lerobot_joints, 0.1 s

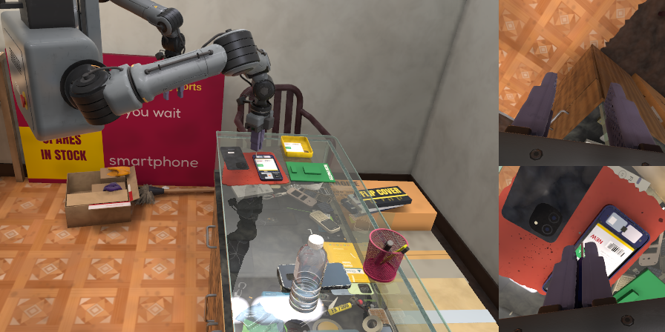R joints 114 23 -128 85 -63 24 -142, 565 -189 1033, 0 0 -100, 92 38 0, 9. L joints 122 42 -127 109 -69 18 63, 474 253 1061, 0 -1 -100, 100 0 0, 50. Torso joints 459. Base. Camera -258 -1244 1723, 52 69 -50, 82 -56 9
{"right_j1.pos": 113.8, "right_j2.pos": 22.9, "right_j3.pos": -127.9, "right_j4.pos": 85.1, "right_j5.pos": -63.4, "right_j6.pos": 24.0, "right_j7.pos": -141.9, "right_grip.pos": 10, "left_j1.pos": 122.2, "left_j2.pos": 41.5, "left_j3.pos": -126.6, "left_j4.pos": 108.9, "left_j5.pos": -68.8, "left_j6.pos": 18.0, "left_j7.pos": 63.3, "left_grip.pos": 53, "t1.pos": 459.5, "forward.pos": 0.0, "left.pos": 0.0, "turn_left.pos": 0.0}

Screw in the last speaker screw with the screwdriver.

{"right_j1.pos": 113.3, "right_j2.pos": 22.9, "right_j3.pos": -127.8, "right_j4.pos": 85.6, "right_j5.pos": -63.2, "right_j6.pos": 23.4, "right_j7.pos": -141.2, "right_grip.pos": 0, "left_j1.pos": 122.2, "left_j2.pos": 41.5, "left_j3.pos": -126.6, "left_j4.pos": 108.9, "left_j5.pos": -68.9, "left_j6.pos": 18.0, "left_j7.pos": 63.2, "left_grip.pos": 53, "t1.pos": 459.5, "forward.pos": -0.1, "left.pos": 0.0, "turn_left.pos": 0.0}
